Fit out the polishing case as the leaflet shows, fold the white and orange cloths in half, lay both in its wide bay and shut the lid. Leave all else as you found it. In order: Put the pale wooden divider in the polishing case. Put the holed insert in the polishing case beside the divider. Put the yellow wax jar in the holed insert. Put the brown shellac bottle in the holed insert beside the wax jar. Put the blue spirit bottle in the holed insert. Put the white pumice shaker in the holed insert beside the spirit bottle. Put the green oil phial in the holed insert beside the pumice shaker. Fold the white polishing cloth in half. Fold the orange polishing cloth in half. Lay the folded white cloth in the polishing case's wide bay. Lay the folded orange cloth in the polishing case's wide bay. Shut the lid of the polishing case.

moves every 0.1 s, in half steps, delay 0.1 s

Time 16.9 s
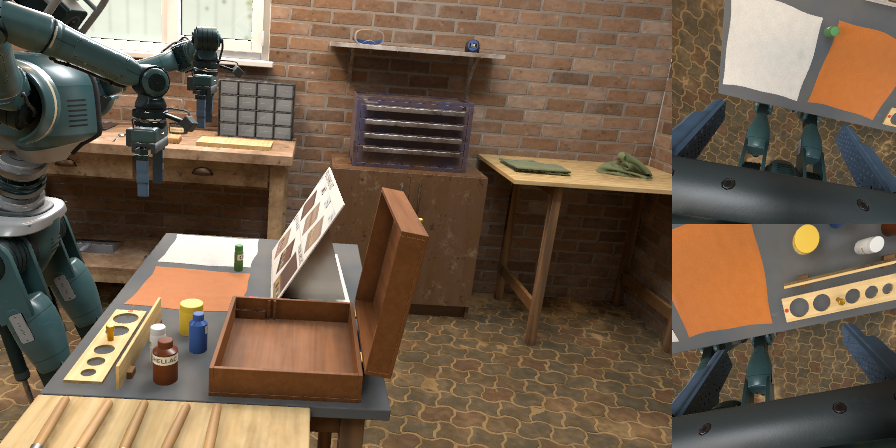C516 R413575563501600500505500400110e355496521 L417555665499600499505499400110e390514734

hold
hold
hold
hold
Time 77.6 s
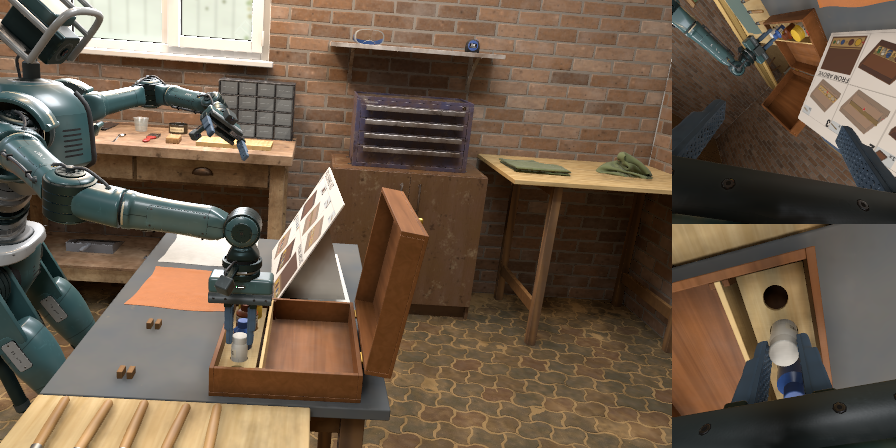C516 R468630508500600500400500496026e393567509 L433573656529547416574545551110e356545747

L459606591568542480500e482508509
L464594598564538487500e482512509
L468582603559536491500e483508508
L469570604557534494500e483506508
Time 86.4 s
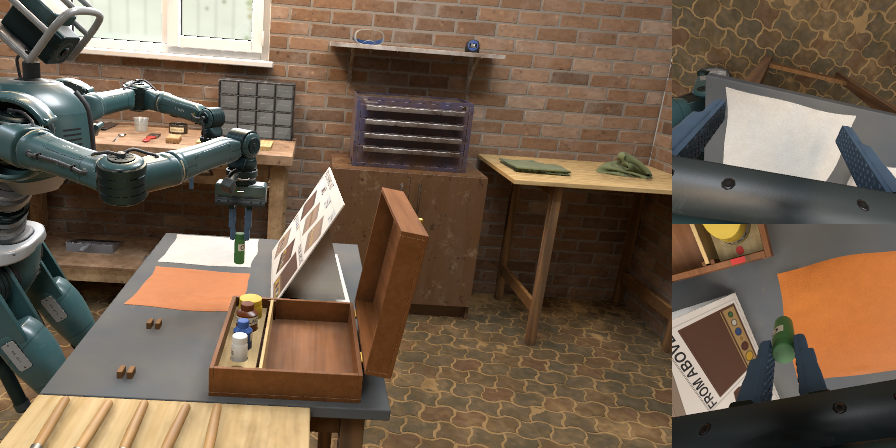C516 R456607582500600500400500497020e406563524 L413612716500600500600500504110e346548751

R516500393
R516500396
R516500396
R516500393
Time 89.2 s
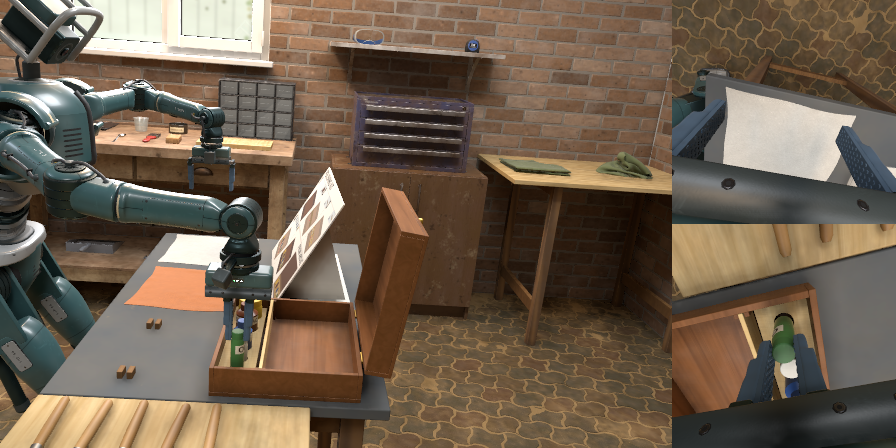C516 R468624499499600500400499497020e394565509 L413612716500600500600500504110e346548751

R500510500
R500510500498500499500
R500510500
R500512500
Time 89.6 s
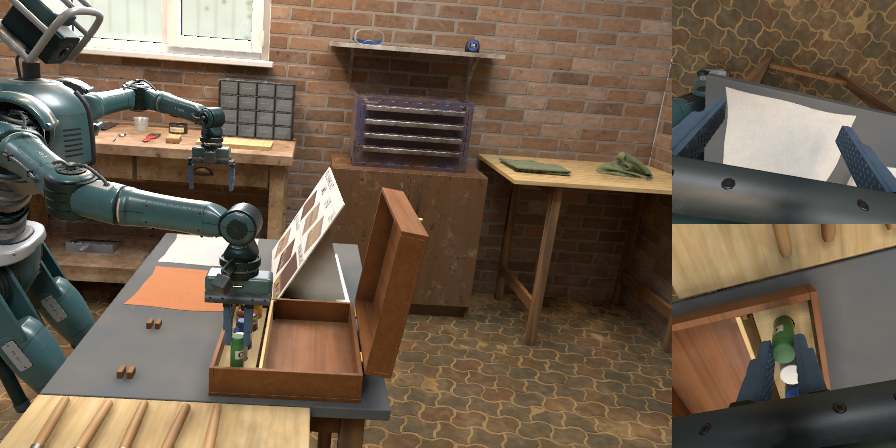C516 R468627499500600499400500497020e394566509 L413612716500600500600500504110e346548751

R500512500
R500510500
R500510500
R500510500
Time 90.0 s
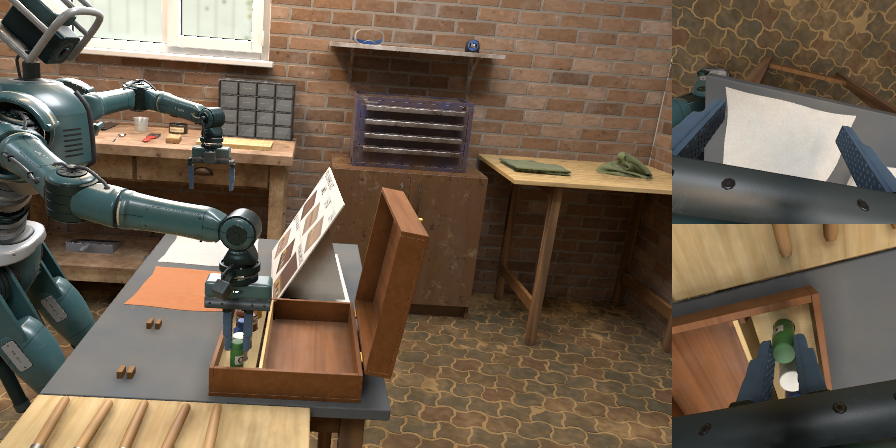C516 R468629499500600499400500497020e394567510 L413612716500600500600500504110e346548751

R500510500
hold
hold
R500500500500500500516
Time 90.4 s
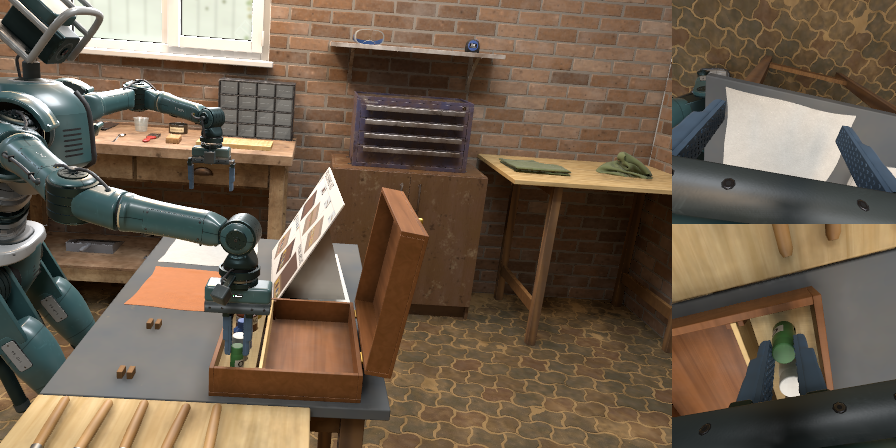C516 R468631499500600499400500497020e394568510 L413612716500600500600500504110e346548751

hold
hold
hold
hold
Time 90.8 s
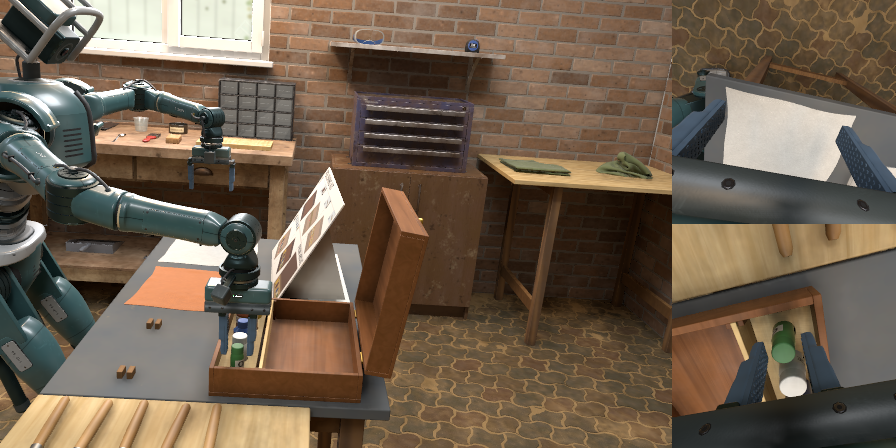C516 R468631499500600499400500497036e394568510 L413612716500600500600500504110e346548751

R500484500
R499462504500502500500
R491454528500516500500
R483458558500532500500 L500500500500500500493
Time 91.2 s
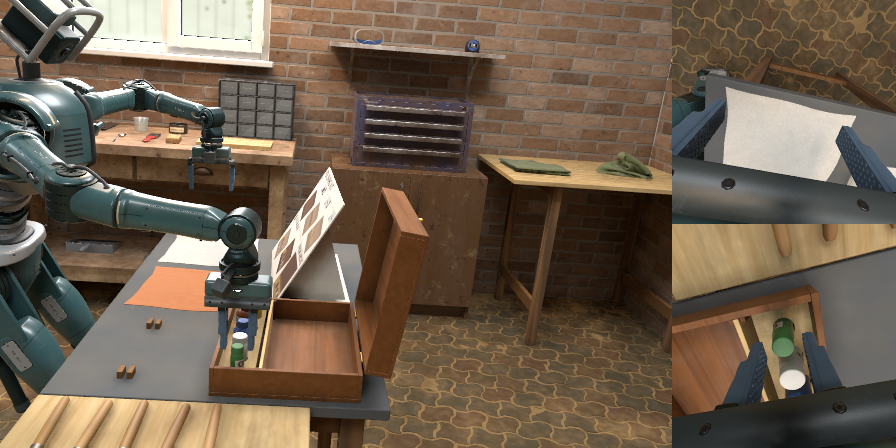C516 R468625500500600499400500499036e392565508 L413612716500600500600500504110e346548751

R476474580502546501500 L502506497
R471492594502554501500 L506514492500500500483
R470502603502556501500 L508522484
R470502603502558501500 L513528477500500500480
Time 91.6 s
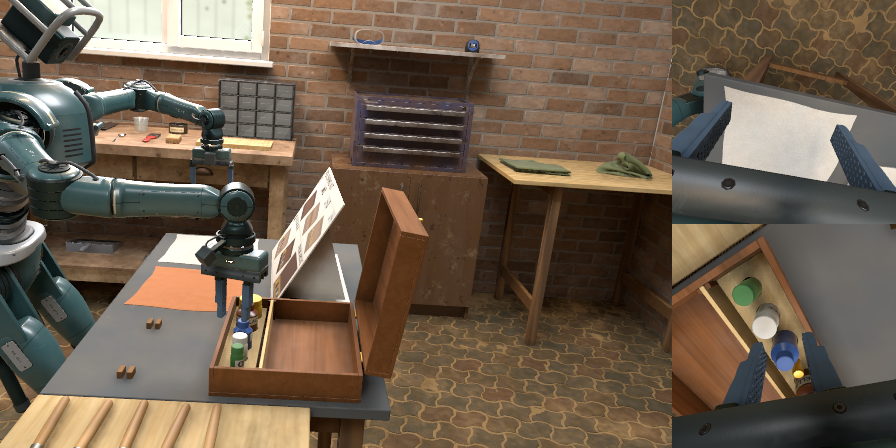C516 R461621521500600499408500539036e388565504 L414614714500600500600500504090e348549751

R470500603502560501500 L517532475
R470500603500558500500 L515534477500500500479
R471500601500558500500 L514534476
R470500600502558501503e521506519 L515534474499500502481
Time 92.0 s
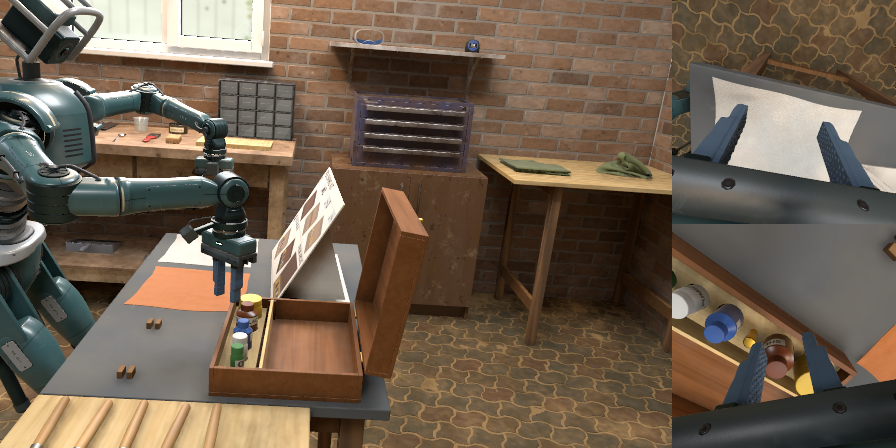C516 R456621541500600499429501571036e390567506 L417621710500600500600500503061e355551748

R469502602502558501500e527506525 L517532475
R471500601500558500500e527508528 L514528478500500500490
R471500601500558500500 L511522483
R470500603502560501500 L508516488
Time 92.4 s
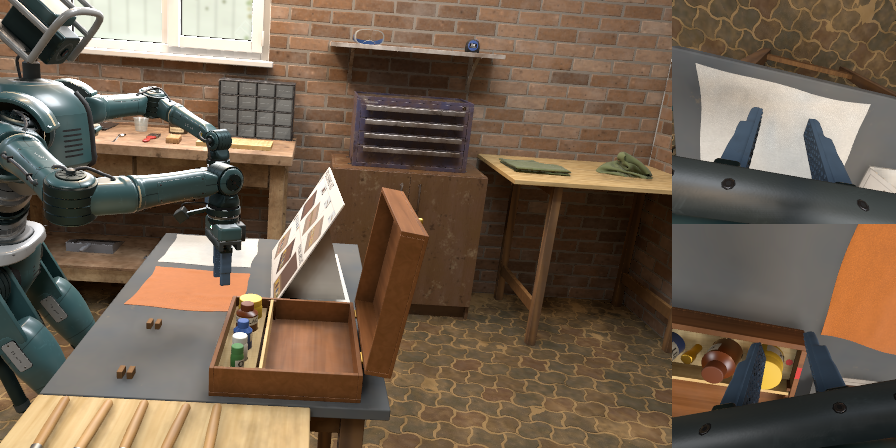C516 R448621566500600499472501596039e396569512 L420628704499600500600501504041e361553745

R471500601502560501500 L504510493
R471500598500558500500
R469500602500558500500
R470500600500558500500
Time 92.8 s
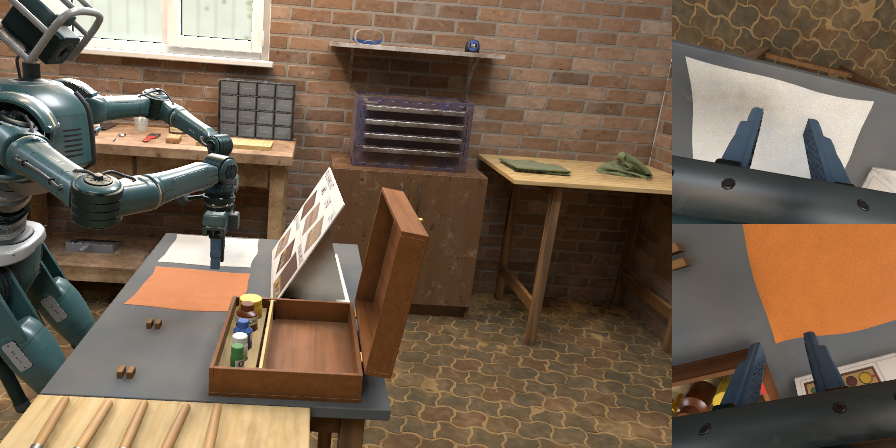C516 R441621589500600499516501599039e403573524 L421630703499600500600501504041e362553745

R471500601500558500500
R473502599499558502500
R471502601502558501500
R471500601500558500500
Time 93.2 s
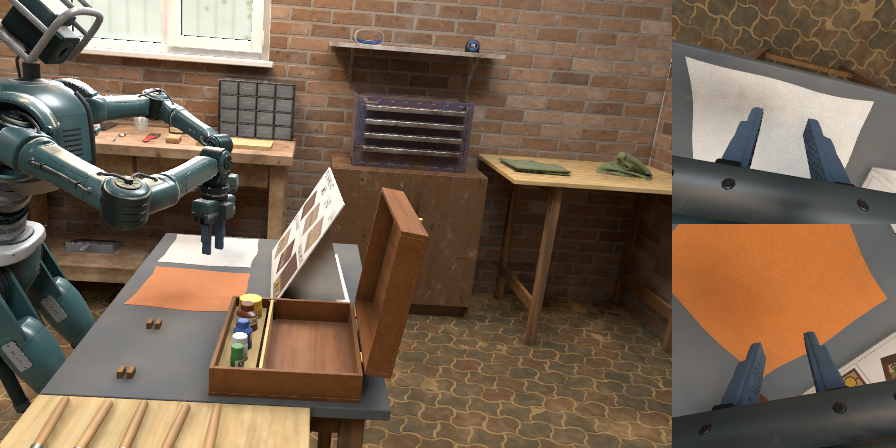C516 R435621612500600500557500582039e410577541 L421629703499600500600501504041e362553745

R471500598500558500500
R471500601500558500500
R471500601500558500500
R471500601500558500500
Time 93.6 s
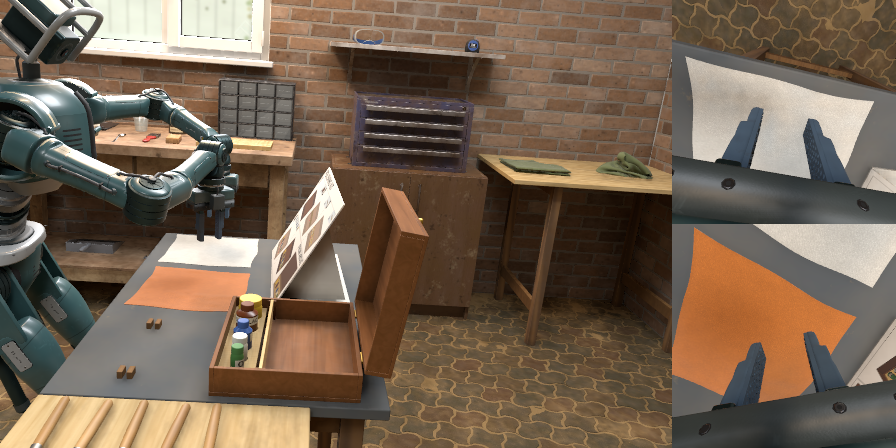C516 R428621634500600499587501550039e413580562 L421629703499600500600501504041e362553745

R474510590501552498500
R477522578501546498500
R486532551500530500500
R493538524500514500500
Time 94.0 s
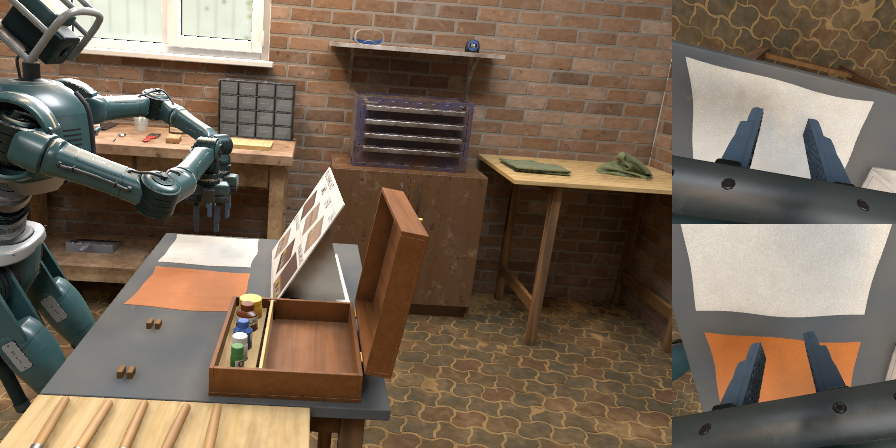C516 R423625651500600499598500519039e411582578 L421629703499600500600501504041e362553745

R498526506
hold
hold
hold
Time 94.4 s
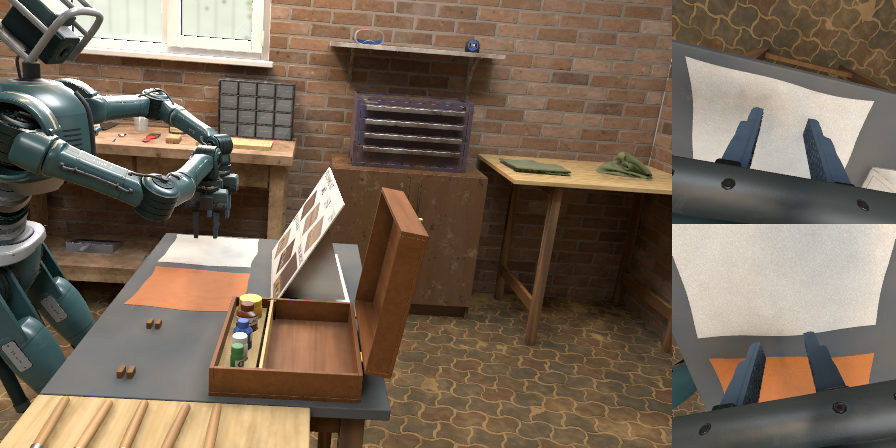C516 R423628652500600499599500517039e410584578 L421629703499600500600501504041e362553745

R500518500 L500516500
R500534500 L501534498
R500546500502500501500 L503548499498502499500
R503550499 L502552501
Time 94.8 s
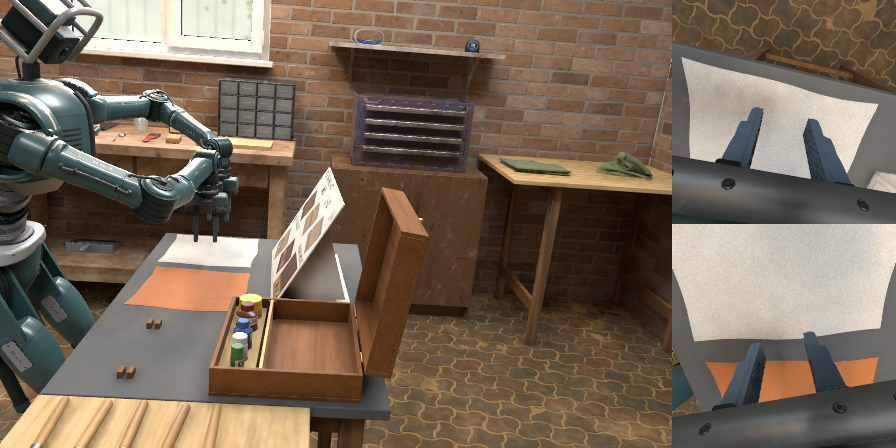C516 R423633652500600500599500517039e409587578 L421634703499600500600501503041e363556744

R501548498 L500548500
R500538500 L500540500
R500532500 L500532500
R500528500 L500528500
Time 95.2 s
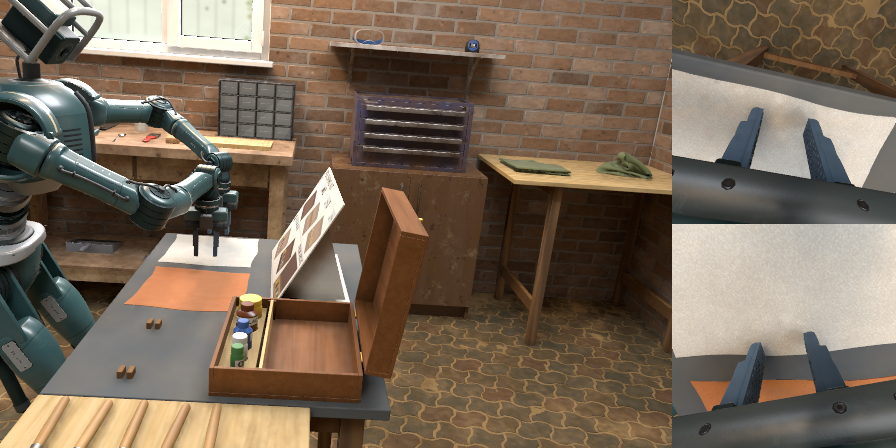C516 R423644652500600500599500517039e407590578 L421645703499600499600501503041e365560743

R500516500 L500516500
hold
L500502500
R500500500
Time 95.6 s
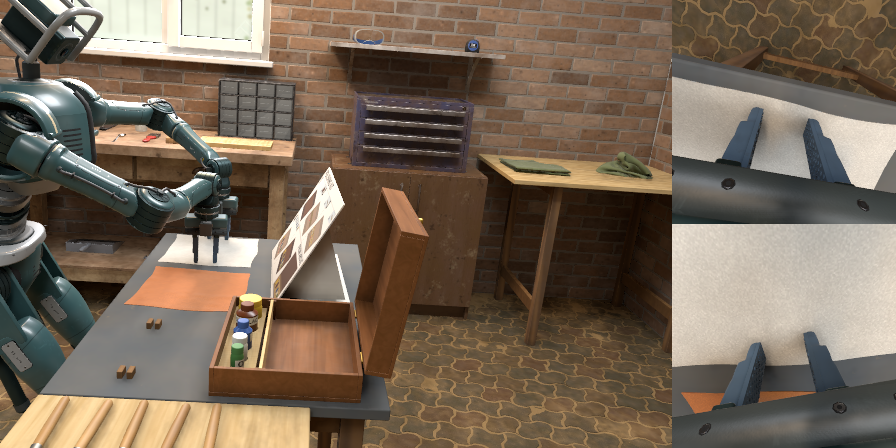C516 R423646652500600500599500517040e407591578 L421647703500600499600500503041e365561743

hold
R500502500 L500504500
R500506500
R500508500 L500506500
R500510500
hold
R500508500500500500493 L500506500500500500493
hold
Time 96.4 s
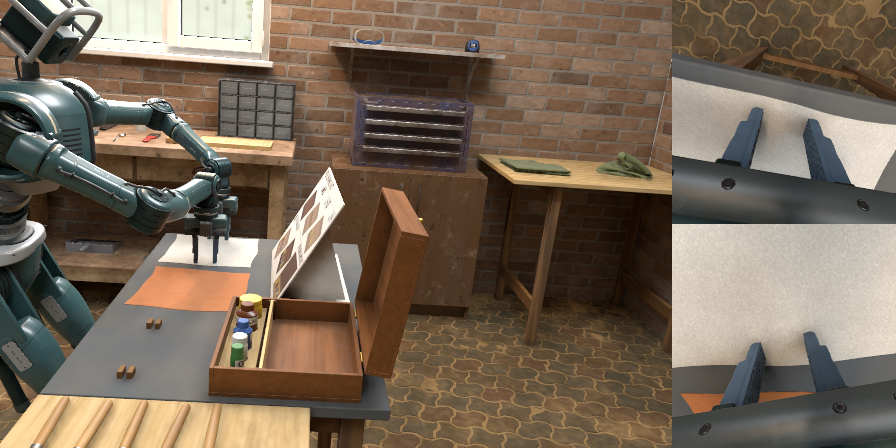C516 R423646652500600500599500517035e407591578 L421647703499600499600501503040e365561743

R500506500500500500493
L502506501500500500493
R503506499500500500493
L500506500500500500493
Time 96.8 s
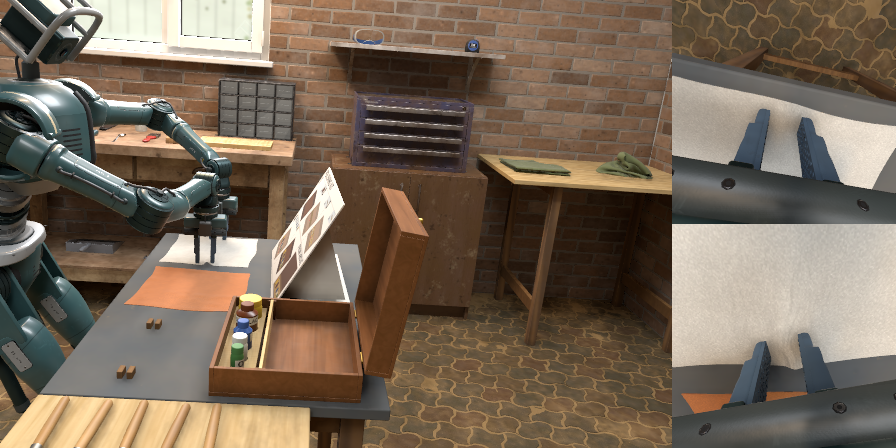C516 R423646652500600500599500517023e407591578 L421647703499600500600501503029e365561743

R503506499500500500493
L500504500498500499493
R501506498500500500494 L500506500
L502506501500500500494
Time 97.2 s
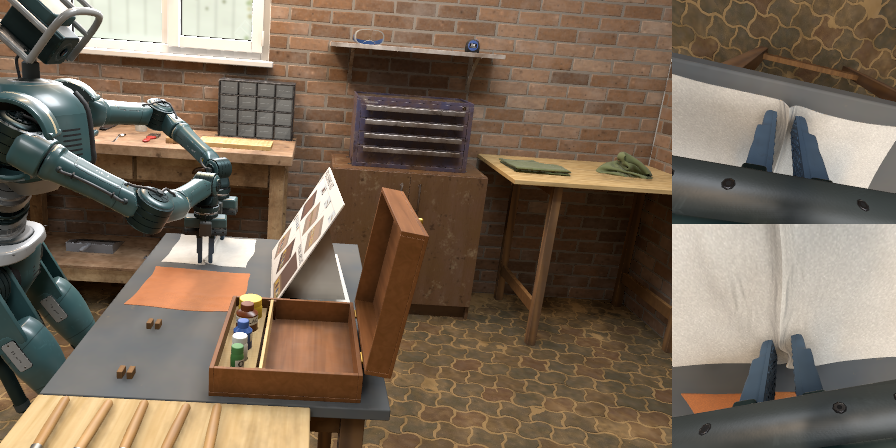C516 R423646652500600500598500517011e407591578 L421647703500600499600500503016e365561743

R501508498500500500496
L502506501500500500496
R501508498499500502497
L500506500500500500497
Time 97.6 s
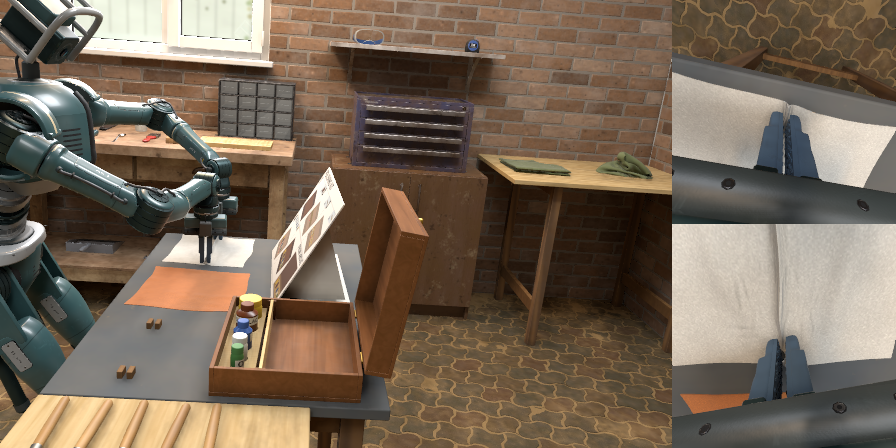C516 R423646652500600501598500518002e407591578 L421647703500600500600500503003e365561743

hold
R498506499
R498506499500500500497
hold
L499506502499500502504
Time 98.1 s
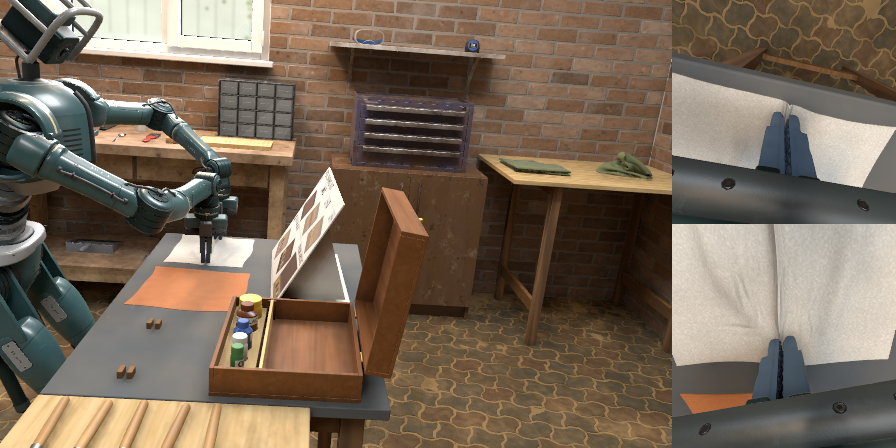C516 R423646652500600501598499518002e407591578 L421647703500600500600500503002e365561743

R498506499499502502504
hold
hold
hold
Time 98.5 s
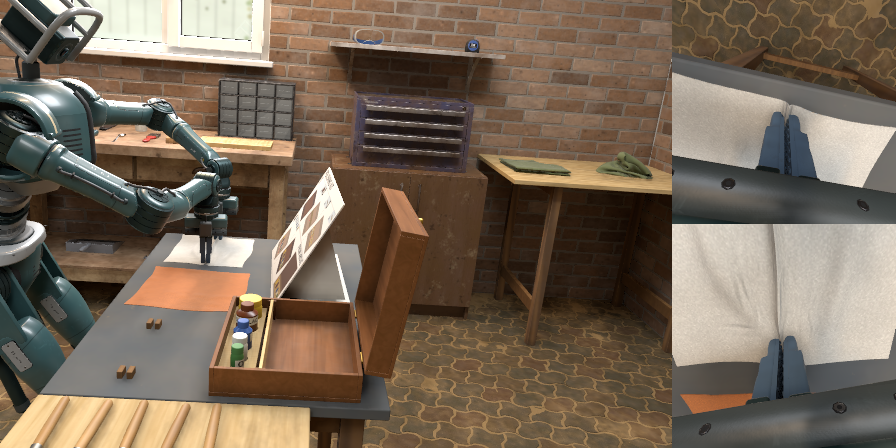C516 R423646652500600501599500517002e407591578 L421647703499600499600501503002e365561743

R499500497499500502490 L499498502500500500490
R499492497497500501500 L499490502
R506480499 L504480501
R512470501 L511470502
R522456500 L521456502
